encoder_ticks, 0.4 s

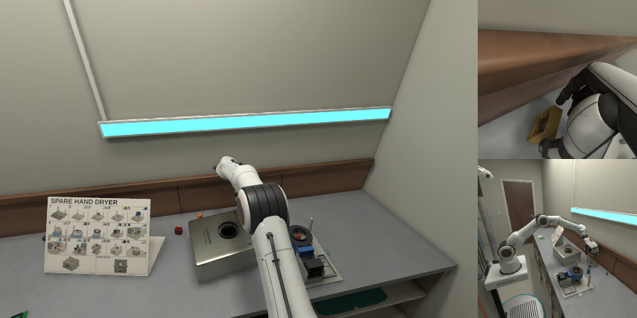R joints 0 48 64 -58 65 64, 826 -102 93, -1 0 -100, 48 -88 0, 48, tips 21 19 176, 21 115 178, 9 62 105, -14 57 93, -31 55 85. Torso joints 541. Base. Camera 32 135 776, 86 -21 -47, -24 -97 0
2043,2596,2782,1388,2789,2776,48,21,19,176,21,115,178,9,62,105,-14,57,93,-31,55,85,541,0,0,2048

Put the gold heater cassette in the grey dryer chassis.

2043,2596,2782,1388,2789,2776,37,21,26,176,21,107,178,9,62,106,-14,57,93,-30,55,84,541,0,0,2048
